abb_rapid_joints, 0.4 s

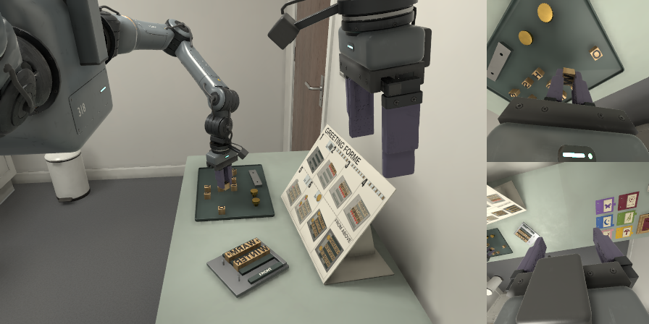R joints -26 141 33 97 -70 37 135, 512 -358 533, 15 -1 -99, -1 -100 1, 94. L joints 75 67 -116 114 -55 -24 -97, 332 352 84, 4 3 -100, -76 -65 -5, 21. Torso joints 700. Base. Camera 348 -714 697, 4 89 -45, 100 -6 -2
T_ROB_R: MoveAbsJ [-26.0,141.5,32.7,97.4,-69.9,37.3,134.5], vmax, fine, tool0;
T_ROB_R: g_MoveTo 94.0;
T_ROB_L: MoveAbsJ [74.8,66.5,-115.5,114.5,-54.7,-23.7,-96.9], vmax, fine, tool0;
T_ROB_L: g_MoveTo 21.1;
Set_torso [699.6];
Set_base [0.0,0.0,0.0];

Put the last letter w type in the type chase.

T_ROB_R: MoveAbsJ [-26.0,141.4,32.6,97.4,-69.9,37.4,134.4], vmax, fine, tool0;
T_ROB_L: MoveAbsJ [71.7,45.1,-107.4,108.4,-67.8,-25.1,-46.6], vmax, fine, tool0;
T_ROB_L: g_MoveTo 12.2;
Set_base [0.0,-0.2,0.0];
